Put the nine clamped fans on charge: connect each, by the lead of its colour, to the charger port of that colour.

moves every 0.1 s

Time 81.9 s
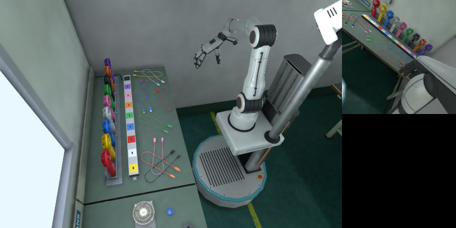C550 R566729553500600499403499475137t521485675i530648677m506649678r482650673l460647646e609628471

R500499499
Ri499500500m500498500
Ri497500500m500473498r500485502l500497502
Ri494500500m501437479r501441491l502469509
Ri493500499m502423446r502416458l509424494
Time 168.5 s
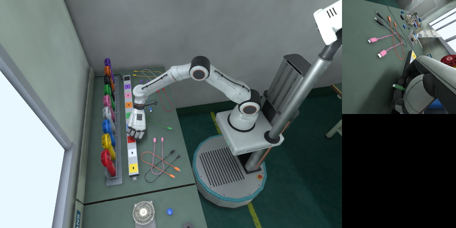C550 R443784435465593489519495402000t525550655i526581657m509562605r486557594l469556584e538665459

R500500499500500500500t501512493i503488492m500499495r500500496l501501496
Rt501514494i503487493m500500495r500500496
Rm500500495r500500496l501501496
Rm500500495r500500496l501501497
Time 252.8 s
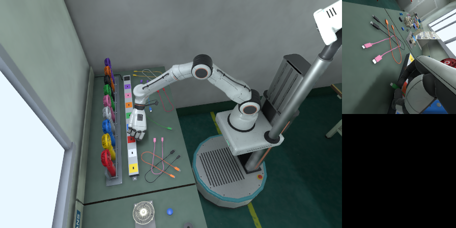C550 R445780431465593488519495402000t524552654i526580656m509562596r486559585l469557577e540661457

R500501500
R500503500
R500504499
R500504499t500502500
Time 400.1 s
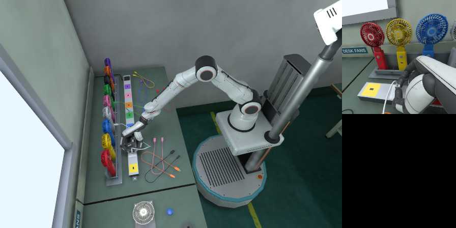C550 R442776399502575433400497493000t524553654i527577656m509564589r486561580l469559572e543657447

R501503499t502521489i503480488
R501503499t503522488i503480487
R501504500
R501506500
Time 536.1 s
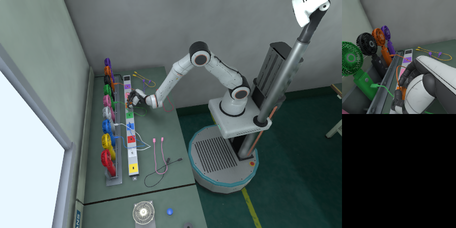C550 R422773498423563494491499600007t524547654i525587656m509562603r486559589l469557580e538653473

R506497501t500496501i500503500
R508495500t500501500i500498500m500500501
R511493501r500499502l500500502
R515490501r500499502l500499502
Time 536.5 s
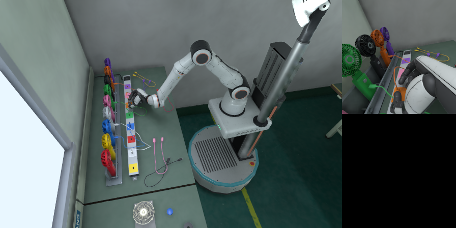C550 R424772498422563494491499600011t524544655i525590657m509562605r486558592l469556583e540651473

R520487501
R524483502l501499501
R527481502l501500500
R527482502
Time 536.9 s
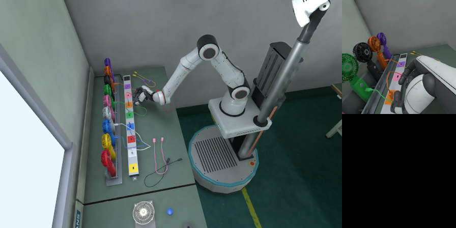C550 R435765499422563494491499600009t524545655i525589657m509562605r486557594l470555585e548643473

R516489501
hold
R500500500
hold
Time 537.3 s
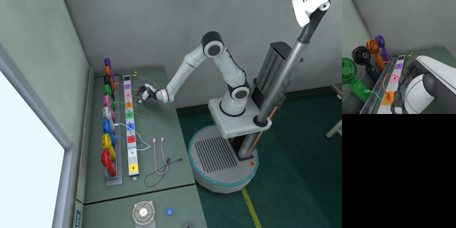C550 R439762500422563494491499600009t524545655i525589657m509562605r486557594l470555585e552640474

hold
B498494500
B495482500
B492469500
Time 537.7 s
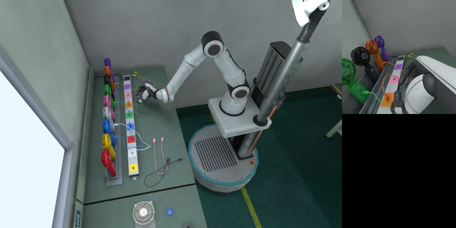C550 R439762502422563494492499600009t524545655i525589657m509562605r486557594l470555585e552640477

R501500503499500500500 B490458500
B488449500
B486443501
B485441501
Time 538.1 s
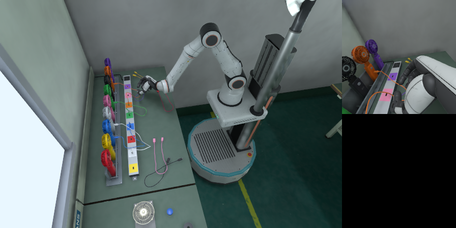C550 R439762521422563494492499600009t524545655i525589657m509562605r486557594l470555585e552640499

R501499501 B485441500
B486443500
B487448500
B489457500
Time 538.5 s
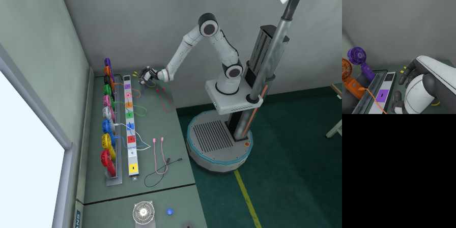C550 R439762548422563493491500600009t524545655i525589657m509562605r486557594l470555585e552640525

B492466500
B495478500
B498490500
hold
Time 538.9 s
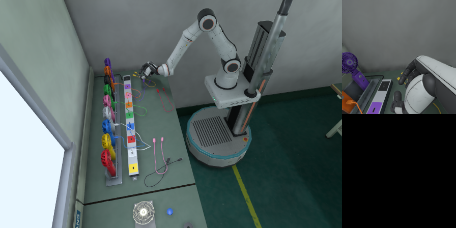C550 R438762562422563493491500600009t524545655i525589657m509562605r486557594l470555585e552640536

hold
hold
hold
R505490499501499501500t500502500i500497500
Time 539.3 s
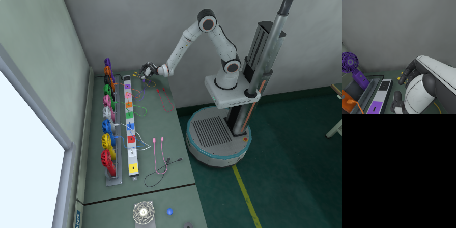C550 R438762561422563494491500600009t524545655i525589657m509562605r486557594l470555585e552640536

R508481497502497501500t501503499i501496499m500500499r500500499l500500499
R511482496506493500500t500502500i500498500m500500501r499500500l500500501
R512489496510489499500t501503498i501496498m500500499r500500499l500500499
R511494496512487498500t500499500i499500500m500500501r500500501l500500501
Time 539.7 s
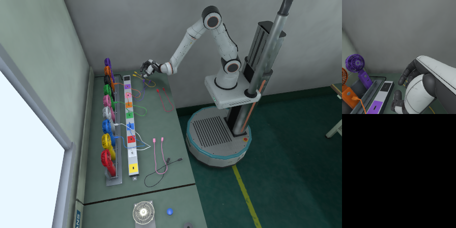C550 R442756560423563492484493598006t525547655i525587657m509562605r486557593l470555585e558636536

R510496497512487498500t500499500
R509498497513486498500
R508497497513486499500
R508498497512486499500
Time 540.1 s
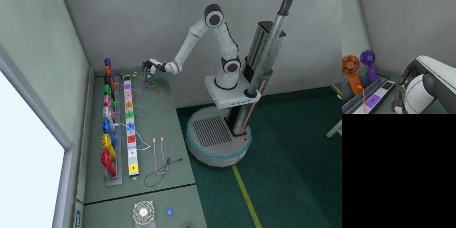C550 R446755558427568489461473588006t525547654i525587657m509561605r486557594l469555585e561635538

R508499497512486499500
R508499498512486499500
R508499497511486499500
R508499497511485499500
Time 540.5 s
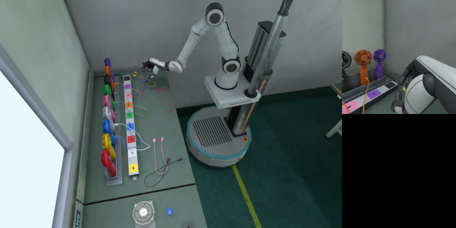C550 R450755557431572487443459571006t525547654i525587657m509561605r486557594l469555585e563634541

R509500497511485500500
R509500497511485501500
R509500497511485500500
R508500497510485500500
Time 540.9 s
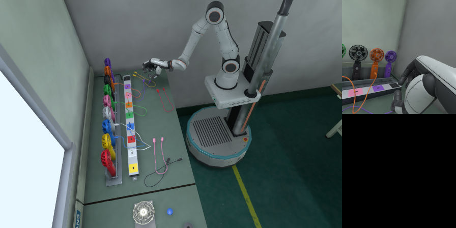C550 R454755555435574484429448548006t525547654i525587657m509561605r486557594l469555585e564634545

R508500497510485501500
R509502497510485502500
R509502497510484502500
R509501497509484501500
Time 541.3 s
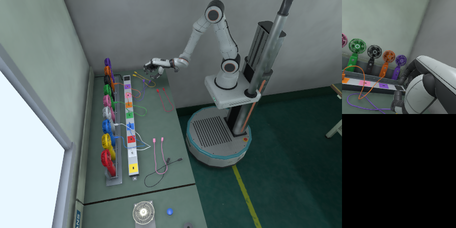C550 R457756553437576482422441521006t525547654i525587657m509561605r486557594l469555585e564634550

R508501498509484502500
R508502498509484502500
R508502497509484502500
R507502497509483503500
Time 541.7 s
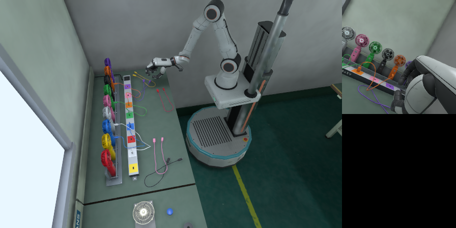C550 R460757552440577479422438497006t525547654i525587657m509561605r486557594l469555585e564635555

R507502497508483503500
R507502497508484503500
R507502497508484503500
R507502498508484503500
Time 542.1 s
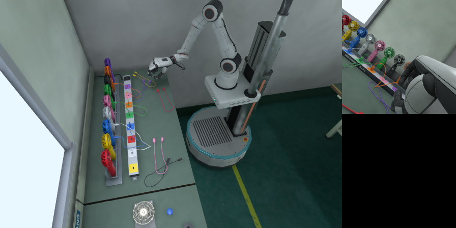C550 R464758550442577474431437466006t525547654i525587657m509561605r486557594l469555585e562637560

R506502497508483503500
R506502497508484503500
R506502497508484503500
R506502497508484503500
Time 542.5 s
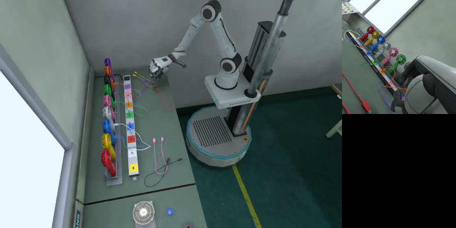C550 R467759549445578470444439444006t525547654i525587657m509561605r486557594l469555585e561640564

R505501497508484503500
R505502497509484503500
R505502497509483503500
R505502497508483502500
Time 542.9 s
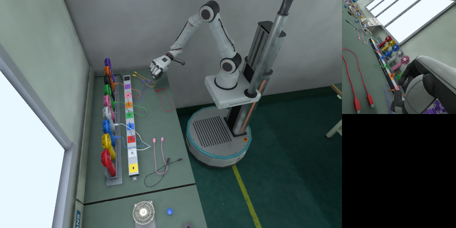C550 R469761547449579467466446423006t525547654i525587657m509561605r486557594l469555585e559641566

R505501497508484502500
R505502497509484503500
R505502497509484503500
R505502497508484502500
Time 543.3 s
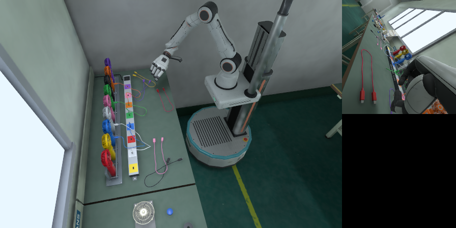C550 R471762546453581466487455412006t525547654i525587657m509561605r486557594l469555585e557642565

R504501497508484502500
R504501497509483502500
R505502498509483502500
R505502498509484501500
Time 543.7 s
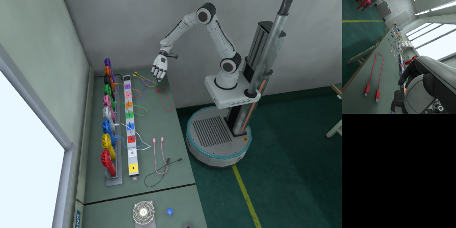C550 R474763545460585465515469406006t525547654i525587657m509561605r486557594l469555585e554644564

R504502497509484501500
R504502497509484501500
R505502497508483501500
R505501497508483501500
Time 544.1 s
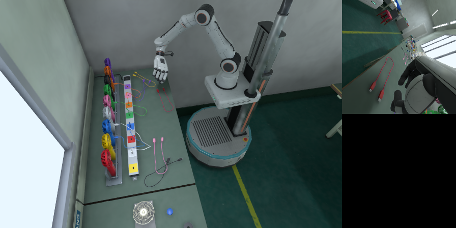C550 R476765544466588467539481410006t525547654i525587657m509561605r486557594l469555585e551645561

R504502497509484501500
R504502497509484501500
R504502497509484500500
R504502497508484500500
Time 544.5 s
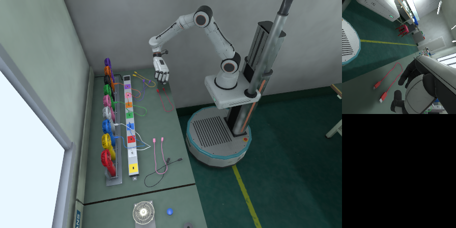C550 R478766543472592471561494421006t525547654i525587657m509561605r486557594l469555585e549645557

R505502497508483499500
R505502498509483499500
R505503497509483499500
R504503497509484499500
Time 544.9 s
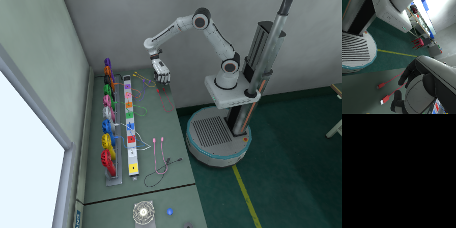C550 R480768542480595477580502440006t525547654i525587657m509561605r486557594l469555585e546646552

R504502498508484499500
R504502498508483499500
R505503497509483498500
R504503497509484498500
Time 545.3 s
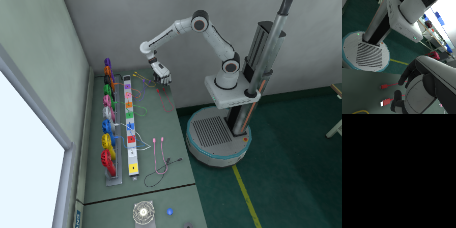C550 R482769542487598485592507463006t525547654i525587657m509561605r486557594l469555585e544647547

R504503498509484497500
R505504498508484497500
R505504497508484497500
R506505497509484496500
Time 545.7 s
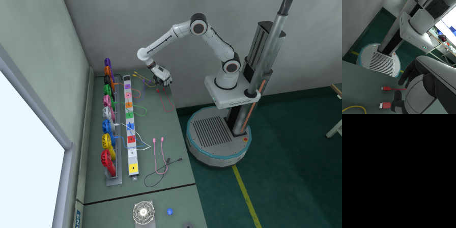C550 R484771541494600494599506488006t525547654i525587657m509561605r486557594l469555585e541649540

R506506497509484496500
R506508497507486496500
R506509497506489496500
R505514498504493496500
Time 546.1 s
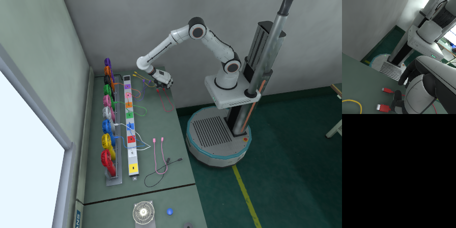C550 R487775541500600505600499510006t525547654i525587657m509561605r486557594l469555585e538652534

R504516499502497496500
R503511499
hold
hold
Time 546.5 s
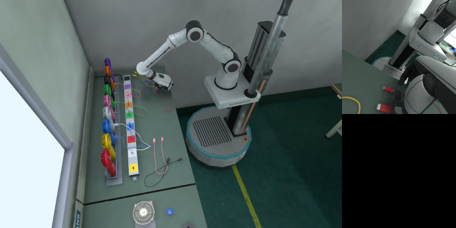C550 R488780540504600507599495513006t525547654i525587657m509561605r486557594l469555585e535655533

hold
R499503506499500504500
R497508511499500507500
R498510510499500505500
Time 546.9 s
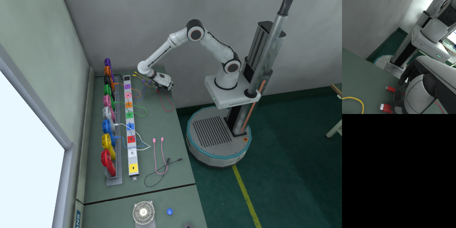C550 R487782543499600506599501512006t525547654i525587657m509561605r486557594l469555585e536654534

R499510504
R500508502
R502505501
R508501501
